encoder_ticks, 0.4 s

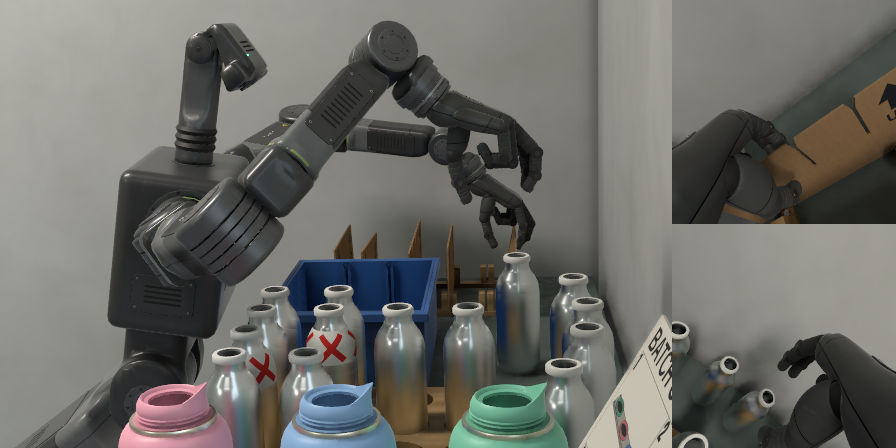R joints 133 68 -80 105 -96 88 -144, 500 -341 1124, 18 0 -98, 98 0 18, 63, tips 15 8 124, 24 86 126, 6 86 125, -10 40 66, -21 39 59. L joints 127 66 -122 87 93 -47 15, 593 418 873, -1 -1 -100, -99 11 1, 34, tips 15 -29 124, 22 -76 127, 3 -81 124, -9 -33 67, -26 -32 62. Torso joints 172. Base. Camera 350 -1741 1384, -4 98 -21, 100 3 -5
3556,2822,1141,3242,952,3048,415,63,15,8,124,24,86,126,6,86,125,-10,40,66,-21,39,59,3498,2801,656,3039,3103,1508,2213,34,15,-29,124,22,-76,127,3,-81,124,-9,-33,67,-26,-32,62,172,0,0,2048

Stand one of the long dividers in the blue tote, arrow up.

3556,2822,1141,3242,952,3048,415,63,15,7,124,24,85,126,6,87,125,-10,40,66,-21,39,60,3498,2801,656,3039,3103,1508,2213,29,15,-29,124,22,-68,126,3,-77,125,-10,-33,68,-28,-32,62,172,0,0,2048
